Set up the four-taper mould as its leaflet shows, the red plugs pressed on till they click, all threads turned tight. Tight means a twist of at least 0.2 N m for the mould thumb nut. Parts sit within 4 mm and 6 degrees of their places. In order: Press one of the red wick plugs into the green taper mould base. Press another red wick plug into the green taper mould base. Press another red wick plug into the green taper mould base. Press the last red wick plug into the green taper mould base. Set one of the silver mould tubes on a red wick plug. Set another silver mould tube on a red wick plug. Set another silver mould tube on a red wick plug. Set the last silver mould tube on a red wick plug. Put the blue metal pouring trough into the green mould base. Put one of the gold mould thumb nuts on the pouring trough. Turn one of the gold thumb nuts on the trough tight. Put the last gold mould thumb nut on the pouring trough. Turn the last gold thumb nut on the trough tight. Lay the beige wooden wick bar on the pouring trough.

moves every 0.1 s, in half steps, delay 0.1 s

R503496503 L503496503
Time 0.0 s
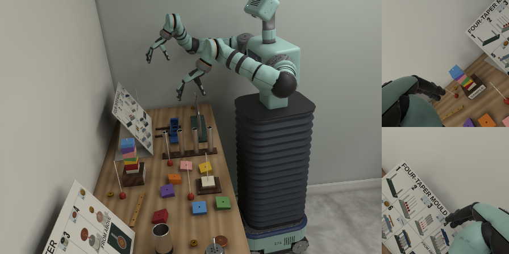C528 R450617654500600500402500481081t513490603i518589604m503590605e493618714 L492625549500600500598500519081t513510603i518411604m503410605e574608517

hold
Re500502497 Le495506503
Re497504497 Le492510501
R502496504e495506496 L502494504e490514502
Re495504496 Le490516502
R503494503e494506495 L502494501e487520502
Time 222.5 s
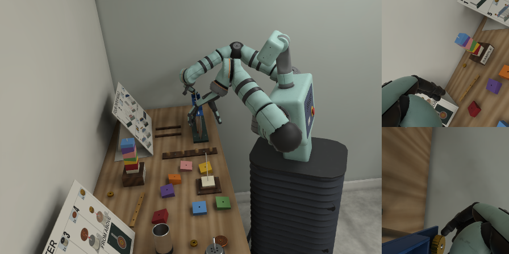C528 R491676679546580538437500577020t513516604i513562605m505536562e553617671 L504633504500598479600499495081t513510603i518411604m503410605e563625457

R506498500500460500500
R503498500499482502500
hold
hold
hold
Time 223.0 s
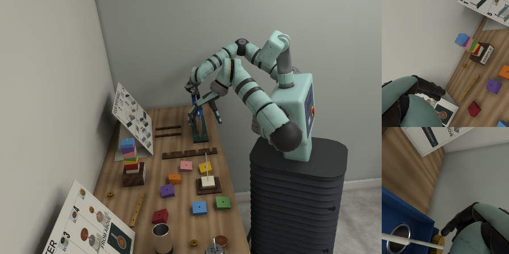C528 R491676679532581550416500554020t513516604i513562605m505536562e559616680 L504633504500598479600499495081t513510603i518411604m503410605e563625457

R506498502t500505500i500495500
R507500504t500511500i500489500
R507502504t500512500i500488500
Rt501504499i501495499
R503498503498506499500t502516494i503482493m500500498
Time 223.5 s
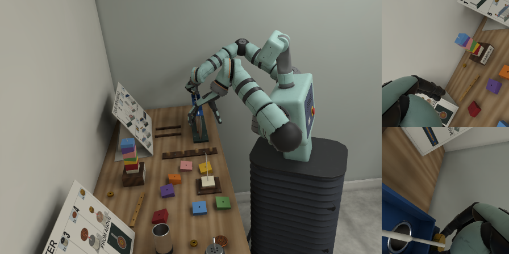C528 R491676679532581550416500554011t512523605i512557606m505536562e560616680 L504633504500598479600499495081t513510603i518411604m503410605e563625457

R503498503498516499500t504530486i506470485m500500497
R502498501500524500500t505535482i507465481
R502498501502530501500m500500497
R503496503500532500500t506536481i507465481
R503496503500532500500t508536481m500500497
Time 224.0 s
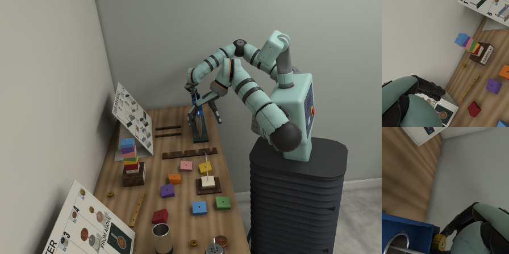C528 R491677679540581543426500567009t510524604i513555605m505537559e556616675 L504633504500598479600499495081t513510603i518411604m503410605e563625457

R503496503500532500500
R505496504500534500500
R505496504500534500500t511537480m500500498
R506496502500532500500
R506496502498530499500t513538480i505468482m500500498
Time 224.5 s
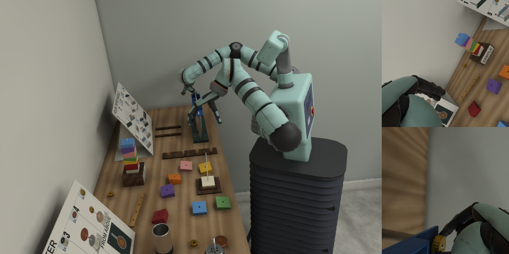C528 R491677680550581530449500586010t507523604i514554604m505537556e550618667 L504633504500598479600499495081t513510603i518411604m503410605e563625457

R506496502498528499500
R509496502500520497500
R512498505500510497500t505536482i505467482m500501499
R515498505500504500500
R515498505
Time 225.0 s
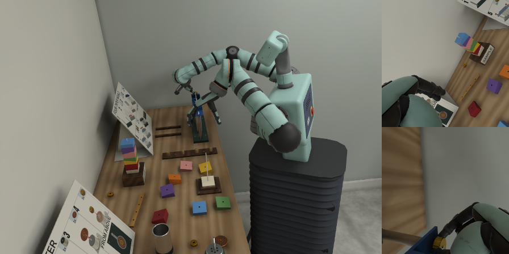C528 R490676679556581520466500594008t512525604i515553604m505537553e546620662 L503633504500598479600499495081t513510603i518411604m503410605e563625457

hold
R507496501500500500500
hold
hold
Rt505535482i505467481
